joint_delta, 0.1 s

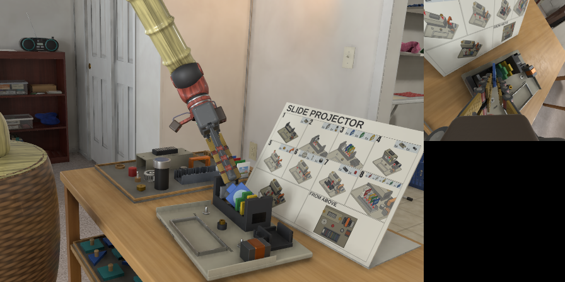R joints 9 6 54 86 -61 41 79, 548 -246 113, 6 -59 -80, -63 -64 43, 12. Torso joints 273. Base. Camera -126 -936 435, 64 73 -24, 76 -65 5

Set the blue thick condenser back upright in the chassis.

R502503505497493496506500 B500500500
